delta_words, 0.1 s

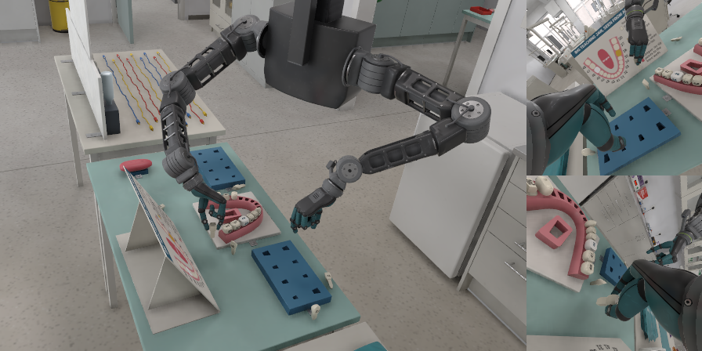R -65 967 1160, 7 88 -47, 99 0 14, 9, tips 15 30 125, 15 62 125, 7 45 63, -10 43 56. L 208 910 1115, 0 100 -1, 90 0 43, 28, tips 15 -17 124, 15 -77 125, 6 -43 74, -10 -40 66. Base. Camera 1082, 5 55 83, 100 -9 0

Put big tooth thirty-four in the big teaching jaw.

R right 15 up 7 away 45 ccw 15 close 9t501512497i502489497m500500500r500500500 L right 0 open 1t500500500i500500500m500500500r500500500
